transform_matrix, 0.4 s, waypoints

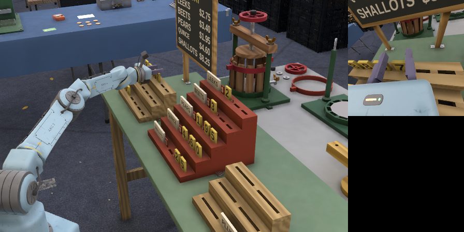R 937 23 170, 86 -51 -7, -51 -86 0, 40. Base. Camera -555 -861 893, 77 42 -48, 47 -88 -3
matrix: 0.057 -0.510 0.858 0.937 -0.034 -0.860 -0.509 0.023 0.998 0.000 -0.067 0.170; gripper: 0.040
base: 0.000 0.000 0.000

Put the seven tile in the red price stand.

matrix: 0.055 -0.510 0.859 0.937 -0.033 -0.860 -0.509 0.025 0.998 0.000 -0.065 0.167
